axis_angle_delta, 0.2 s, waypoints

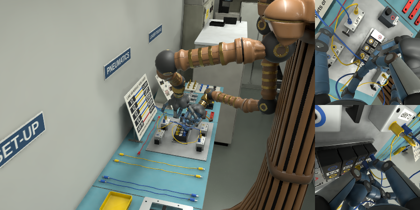R 480 -208 95, 42 65 -63, 30 55 78, 0, tips 0 29 136, 15 1 180, 0 -24 91, -12 -1 179. L 529 -200 183, 0 -35 -94, -17 -92 34, 0, tips 0 6 163, 116 0 177, 0 -8 162, -127 0 172. Base. Camera 252 1447 1071, 22 -87 -44, -97 -26 2

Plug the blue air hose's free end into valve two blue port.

right position: 0.0 0.0 -0.6; rotation: -0.63 0.55 -0.54 0.1; thumb: 0.0 0.8 -1.8; index: -1.8 -0.1 -1.0; middle: 0.0 0.1 1.2; ring: 1.7 0.1 -1.0
left position: 0.0 0.0 -0.6; thumb: 0.0 -1.9 -1.9; index: 0.0 0.0 0.0; middle: 0.0 2.8 -2.9; ring: -0.1 0.0 -0.1
base: 0.0 0.0 0.0
